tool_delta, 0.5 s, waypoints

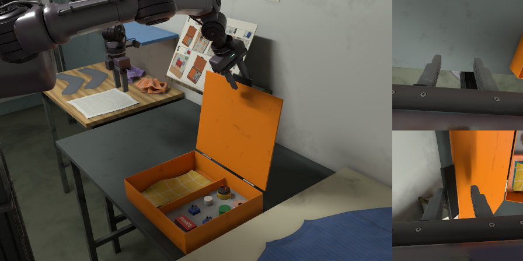R 109 482 1286, 36 90 26, -72 44 -53, 40. L -311 575 1531, 1 100 0, 59 0 -81, 50. Base. Camera 1646, -2 45 89, 100 6 0

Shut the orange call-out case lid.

R501561464505500500497 L499500500 B500500500
